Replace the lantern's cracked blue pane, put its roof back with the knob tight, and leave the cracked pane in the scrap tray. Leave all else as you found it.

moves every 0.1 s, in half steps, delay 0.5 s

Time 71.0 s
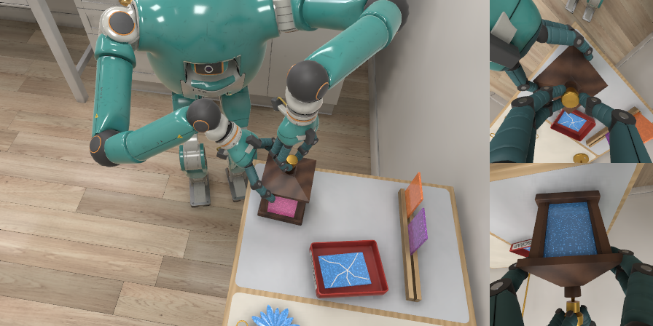C555 R521699376570570483525499597110t500434645i512559647m488563647e419699395 L528682375500600500586500550017t500518644i512484646m488484646e578629431

L501500497501602497500t500484494i500514495m500513496
L501500497501614497500t500486494i500513495m500512496
L501500497501618497500t500486495i500512496m500511497e502512495
L499500498502618499500t500487496i500511496m500510497
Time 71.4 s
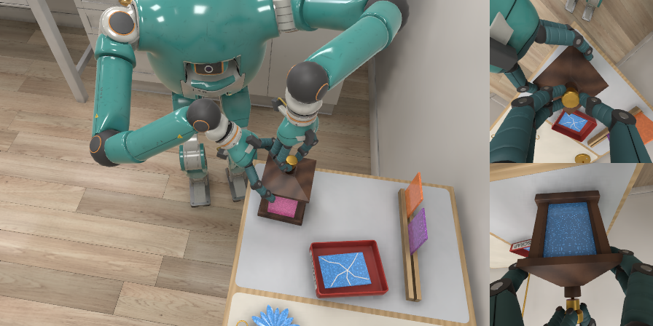C555 R521699376570570483525499597110t500434645i512559647m488563647e419699395 L528682375500600500592500540017t500518645i512484646m488484646e578629431

L499500498502618499500t500488496
L499502498500618500500i500510496m500509497
L499502498499618498500e500508496
L497502499499618498500
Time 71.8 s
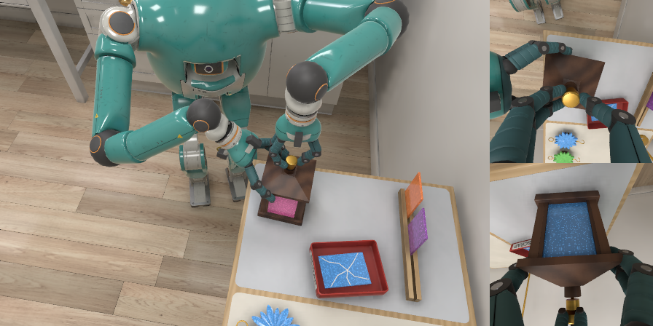C555 R521699376570570483525499597110t500434645i512559647m488563647e419699395 L528682374500600500594500466018t500519645i512484646m488484646e579633429

L497502499501618497500
L497502499502618499500
L497502499500620500500
L498502501500620500500
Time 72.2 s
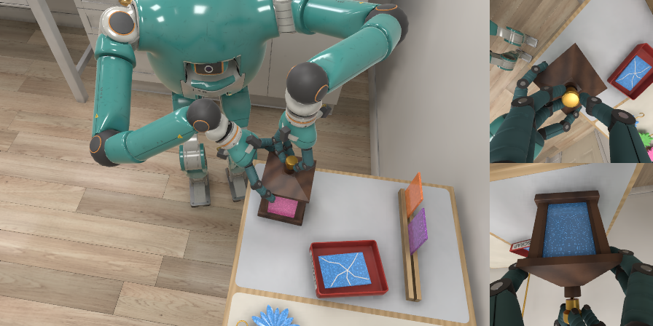C555 R521699376570570483525499597110t500434645i512559647m488563647e419699395 L528682374500600500535500406018t500519645i512484647m488484646e579636428

L496502502499618498500e501508497
L496502502501618497500
L498502501502618499500
L499502503502618499500
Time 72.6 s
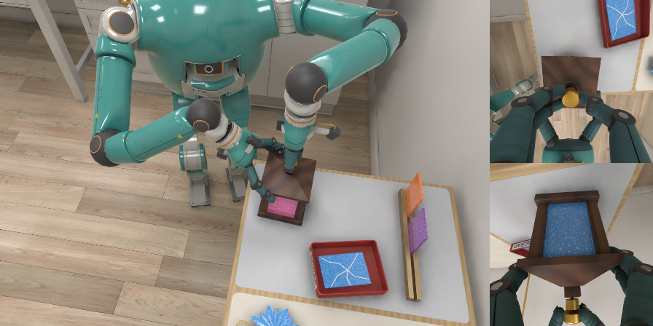C555 R521699376570570483525499597110t500434645i512559647m488563647e419699395 L528682374500600500451500413018t500519645i512484647m488484646e579639426

L499502503500620500500t500489496m500509497
L499502503500620500500
L499502503500618500500e503502501
L501502502502618499500e501486506
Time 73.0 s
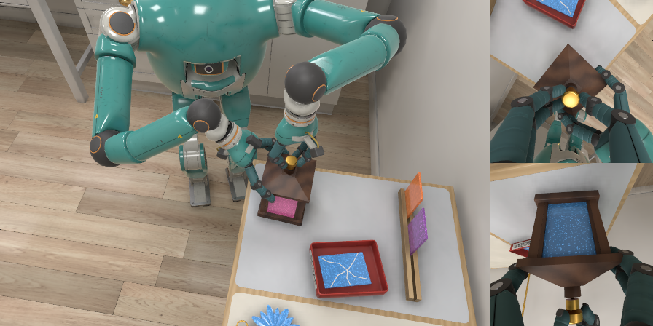C555 R521699376570570483525499597110t500434645i512559647m488563647e419699395 L528682374501600500404500471018t500519645i512484647m488484646e579640426

L501502502502618499500
L503502501500618500500
L503502501500618500500
L503502501499618498500e501506497
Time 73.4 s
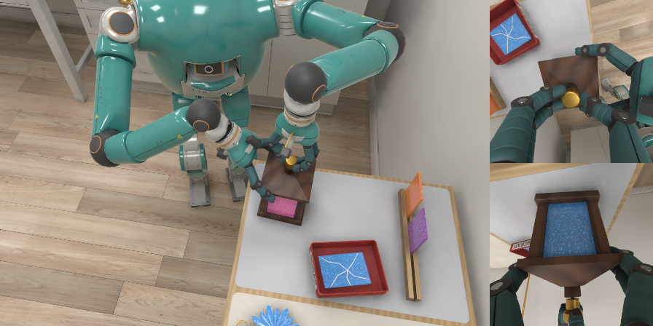C555 R521699376570570483525499597110t500434645i512559647m488563647e419699395 L528682374500600500423500564018t500519645i512484647m488483646e580644425

L503502501501610497500
L502502499502570499500
hold
L500502500500504500500
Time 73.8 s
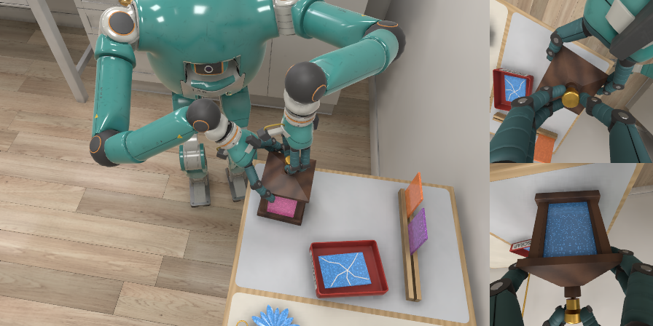C555 R521699376570570483525499597110t500434645i512559647m488563647e419699395 L528682375500600500488500599018t500519645i512484647m488484646e580644425

hold
Lt500491497i500507497m500506498
L503502501500494500500t500497499i500502499m500502499
L503502501500482500500t500501500i500499500m500499500
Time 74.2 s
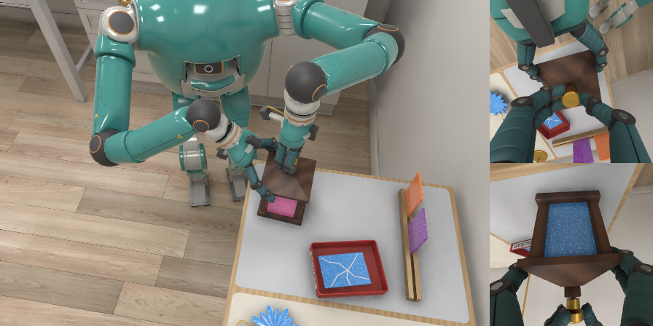C555 R521699376570570483525499597110t500434645i512559647m488563647e419699395 L528682375500600500559500581018t500519645i512484646m488484646e580645424

L500502500498442501500t500503500i500498500m500498500
L500502500498402501500t500504500i500497500m500497500
L500502500501382502500e501486506
L500500500501378502500t500501500
